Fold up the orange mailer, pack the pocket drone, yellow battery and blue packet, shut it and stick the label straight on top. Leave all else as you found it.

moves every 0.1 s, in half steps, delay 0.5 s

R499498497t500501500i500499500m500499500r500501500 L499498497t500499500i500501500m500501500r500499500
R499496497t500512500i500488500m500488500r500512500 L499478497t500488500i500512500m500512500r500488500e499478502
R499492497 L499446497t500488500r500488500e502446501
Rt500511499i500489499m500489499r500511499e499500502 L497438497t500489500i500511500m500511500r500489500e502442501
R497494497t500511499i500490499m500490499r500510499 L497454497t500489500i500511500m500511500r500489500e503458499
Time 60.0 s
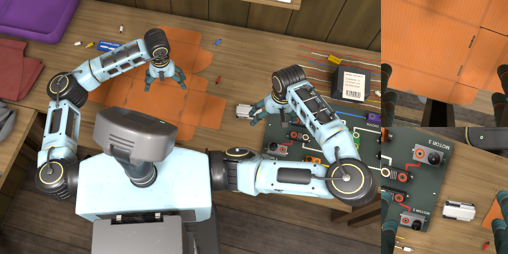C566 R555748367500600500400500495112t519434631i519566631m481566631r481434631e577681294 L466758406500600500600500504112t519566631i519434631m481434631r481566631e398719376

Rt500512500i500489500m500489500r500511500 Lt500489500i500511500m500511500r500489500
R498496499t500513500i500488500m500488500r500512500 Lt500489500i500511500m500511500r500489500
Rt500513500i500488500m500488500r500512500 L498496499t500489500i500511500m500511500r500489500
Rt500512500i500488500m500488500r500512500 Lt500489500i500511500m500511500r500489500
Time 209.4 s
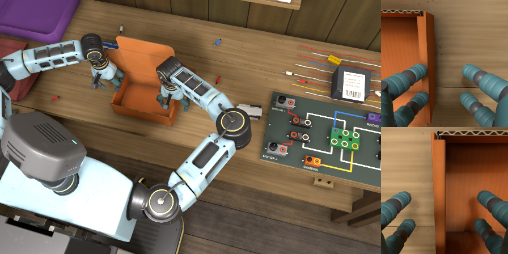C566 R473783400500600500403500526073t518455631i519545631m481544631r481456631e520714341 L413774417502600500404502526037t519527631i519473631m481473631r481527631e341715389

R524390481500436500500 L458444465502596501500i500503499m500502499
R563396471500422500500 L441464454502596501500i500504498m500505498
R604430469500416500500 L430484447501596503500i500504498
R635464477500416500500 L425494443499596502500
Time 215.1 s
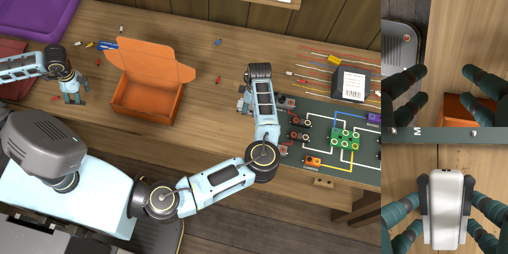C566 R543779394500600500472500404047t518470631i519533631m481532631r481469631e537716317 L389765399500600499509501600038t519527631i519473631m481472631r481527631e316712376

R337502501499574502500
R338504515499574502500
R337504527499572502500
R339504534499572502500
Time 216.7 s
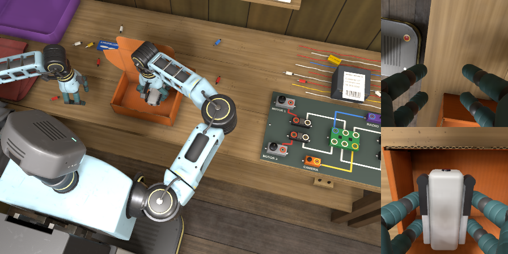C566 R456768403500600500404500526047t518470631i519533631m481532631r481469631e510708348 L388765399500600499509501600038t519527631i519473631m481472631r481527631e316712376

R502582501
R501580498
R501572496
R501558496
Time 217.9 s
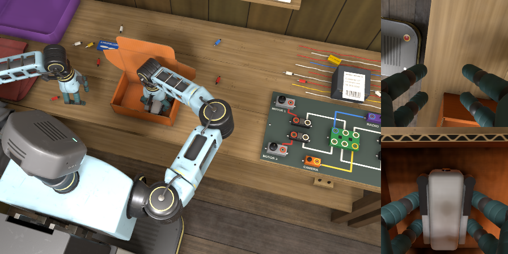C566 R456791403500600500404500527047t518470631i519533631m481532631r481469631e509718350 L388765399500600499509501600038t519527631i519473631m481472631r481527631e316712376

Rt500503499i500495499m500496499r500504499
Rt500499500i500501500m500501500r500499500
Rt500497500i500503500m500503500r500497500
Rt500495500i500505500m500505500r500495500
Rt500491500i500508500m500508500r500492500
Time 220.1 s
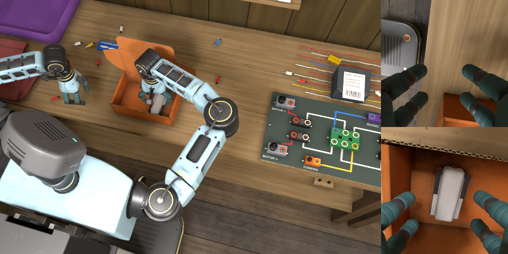C566 R459772400500600500400500508063t518460631i519540631m481539631r481460631e513710347 L388765399500600499509501600038t519527631i519473631m481472631r481527631e316712376

R563498402496468499500e545504395
R533500446496482499500
hold
R502500494
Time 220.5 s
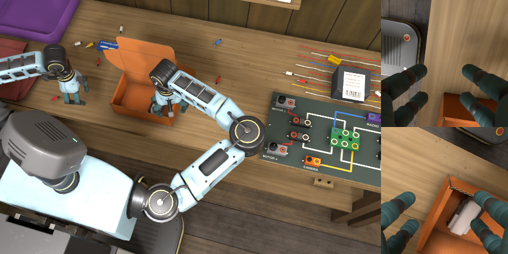C566 R475765380500600501403500477063t518460631i519540631m481539631r481460631e533709324 L388765399500600499509501600038t519527631i519473631m481472631r481527631e316712376

hold
hold
B500498502
B498493507
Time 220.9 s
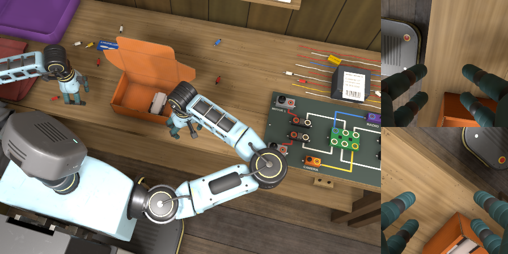C566 R485765365500600501408500460063t518460631i519540631m481539631r481460631e539709310 L389764399500600499509501600038t519527631i519473631m481472631r481527631e316712376

B496485514
B494477521
B493470529
B491463536
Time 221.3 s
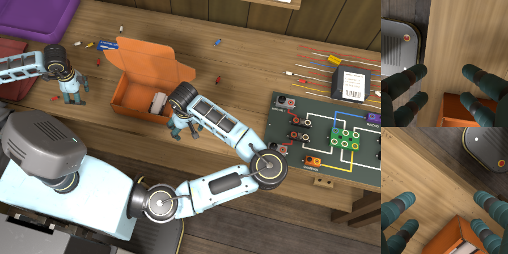C566 R485765365500600500408500460063t518460631i519540631m481539631r481460631e539709310 L388765399500600499509501600038t519527631i519473631m481472631r481527631e316712376

B490456542
B489451547
B488446552
B487441556
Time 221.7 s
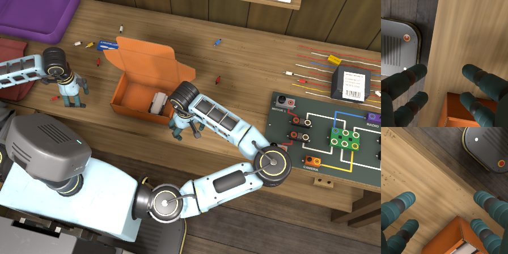C566 R487765365500600500410500456063t518460631i519540631m481539631r481460631e543709312 L389765396500600499505501600038t519527631i519473631m481472631r481527631e318712369

B486436560
B486434563
B486432565
B486431566
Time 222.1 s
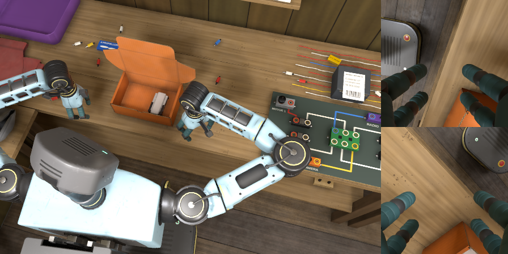C566 R494765365500600500416500446063t518460631i519540631m481539631r481460631e556709320 L393765383500600499493501600038t519527631i519473631m481472631r481527631e326712348

B486430567
B486431566
B486432564
B486435562
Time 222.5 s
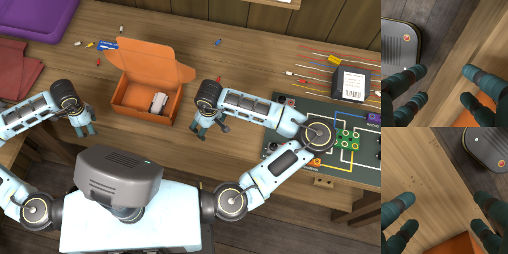C566 R505765366500600500427500432063t518460631i519540631m481539631r481460631e574709333 L402765366500600499475501597038t519527631i519473631m481472631r481527631e342712320

B487438559
B488443555
B488448550
B489453545
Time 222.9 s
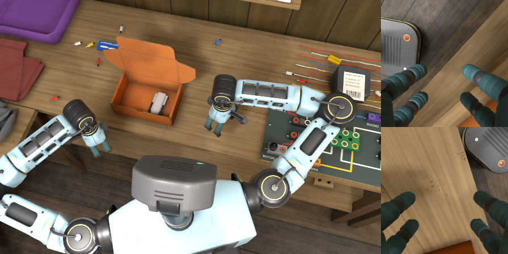C566 R516765371500600500442500418063t518460631i519540631m481539631r481460631e590709352 L415765350500600499456501590038t519527631i519473631m481472631r481527631e365712293

B490459539
B492466533
B494473526
B495480519
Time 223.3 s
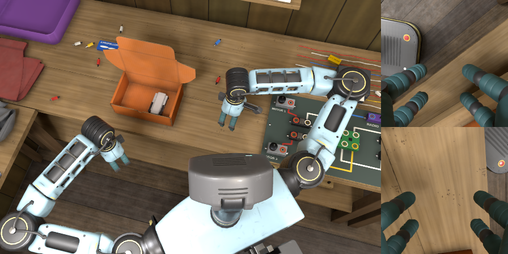C566 R526765377500600500460500409063t518460631i519540631m481539631r481460631e603709375 L431765337500600499439501579038t519527631i519473631m481472631r481527631e396712269

B497488511
hold
hold
R506498500t500502500i500499500m500499500r500501500
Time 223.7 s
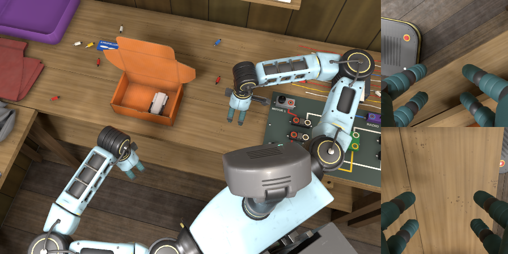C566 R531765381500600500470500405063t518460631i519540631m481539631r481460631e607709387 L441764331500600499431501572038t519527631i519473631m481472631r481527631e412712260

R549498523500504500500t500505500i500495500m500495500r500505500
R600498547500508500500t500505500
R636496565500510500500t500505500i500495500m500495500r500505500
R651496571500510500500t500504500i500495500m500495500r500505500
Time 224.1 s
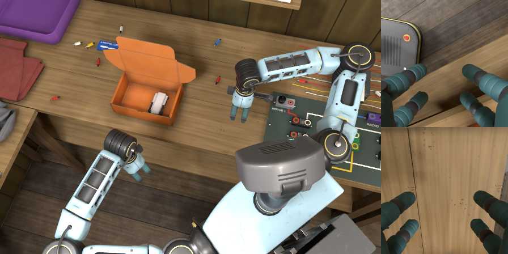C566 R532765383500600500473500404063t518460631i519540631m481539631r481460631e608709389 L444765330500600499429501570038t519527631i519473631m481472631r481527631e416712258

R654496572501510498500t500501500i500498500m500498500r500502500
R654498574501510498500t500505500i500492499m500492499r500508499
R653498576501512498500t500502500i500497500m500497500r500503500
R651498582501512498500t500507499i500490498m500490498r500509498e551520423
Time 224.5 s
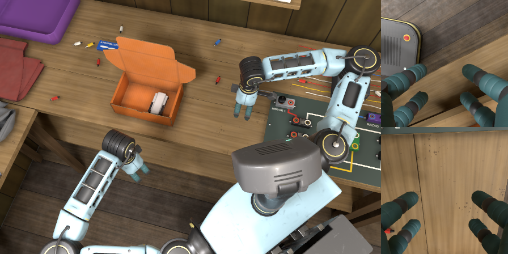C566 R538765386500600500471500404056t518464631i519537631m481536631r481464631e615711386 L443765329501600499429501570038t519527631i519473631m481472631r481527631e415712258

R646498588501512498500t500499500i500501500m500502500r500499500e534518445
R641500595501510496500e519514467
R637502602501510496500r500496501
R633504607501510496500
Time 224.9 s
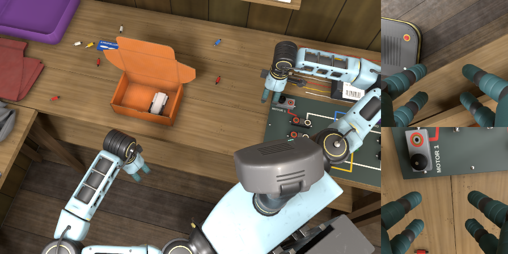C566 R566764400499600500465499406045t518469631i519531631m481530631r481470631e637716366 L443765329500600499429501570038t519527631i519473631m481472631r481527631e415712258

R631508610503512499500
R629512610503512499500
R630526603503512497500
R631542595503512497500
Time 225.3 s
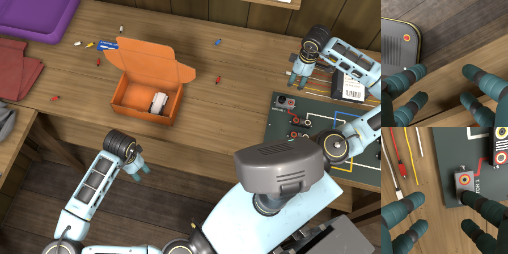C566 R587764412499600499459499409042t518470631i519529631m481529631r481471630e641719359 L444765329500600499429501570038t519527631i519473631m481472631r481527631e415712258

R630562586503510497500
R623568575503510497500
R588552551
R549528528
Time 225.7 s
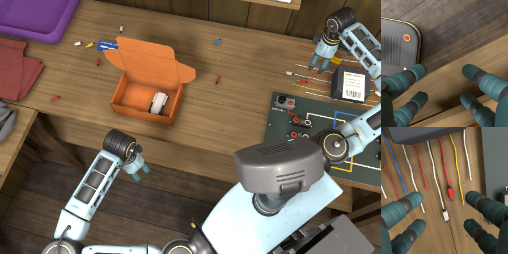C566 R611766433499600499453498412045t518469631i519531631m481531631r481469631e639717363 L444765330500600499429501570038t519527631i519473631m481472631r481527631e415712258

R518508509
hold
hold
hold
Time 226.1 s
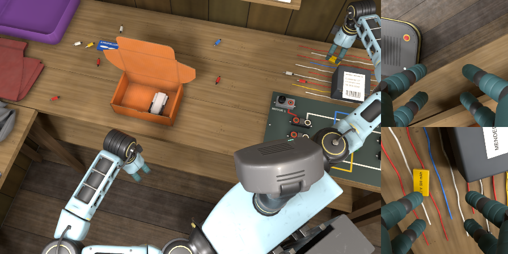C566 R630774445498600498449498414045t518469631i519531631m481531631r481469631e634717370 L444765330500600499429501570038t519527631i519473631m481472631r481527631e415712258

hold
hold
R496498499
hold
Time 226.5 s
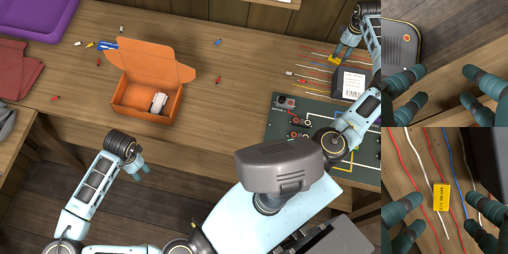C566 R636778449500600500447500415045t518469631i519531631m481531631r481469631e631717373 L444765330500600499429501570038t519527631i519473631m481472631r481527631e415712258

hold
hold
hold
R495524507500506500500
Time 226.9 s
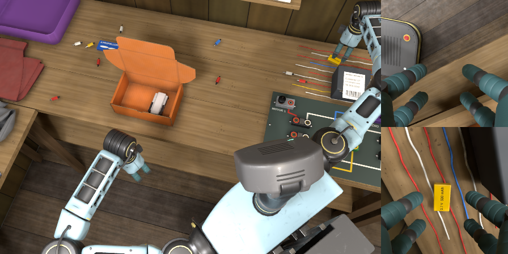C566 R636778449500600500447500415045t518469631i519531631m481531631r481469631e631717373 L444765330500600499429501570038t519527631i519473631m481472631r481527631e415712258

R493548512502512501500
R495564513502512501500
R497562507
R499552502
R498540499
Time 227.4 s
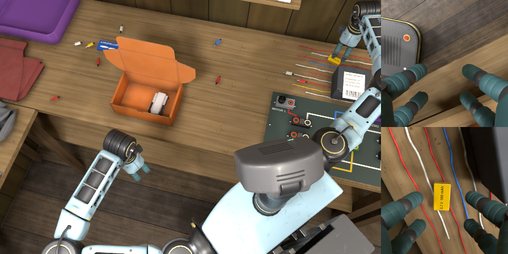C566 R636778449500600500447500415045t518469631i519531631m481531631r481469631e631717373 L444765330500600499429501570038t519527631i519473631m481472631r481527631e415712258

R501524498
R499510497501500498500
hold
hold
